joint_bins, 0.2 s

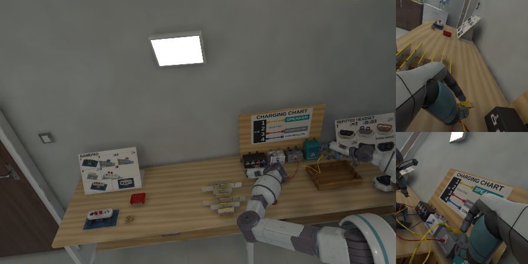R joints 84 44 -64 95 70 -16 -3, 874 -60 963, 45 46 -76, 55 54 65, 0, tips 25 45 133, 28 68 136, 9 56 79. L joints 81 47 -63 92 9 -89 158, 893 424 884, 77 6 -63, 14 -99 8, 2, tips 22 -43 153, 25 -74 155, 9 -56 79. Torso joints 434. Base. Camera -423 731 2186, 82 0 -57, -8 -99 -12

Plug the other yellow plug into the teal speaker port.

128 128 128 128 129 128 128 0 128 128 128 128 128 128 128 128 128 129 123 128 120 127 131 126 0 128 128 128 128 128 128 128 128 128 128 128 128 128
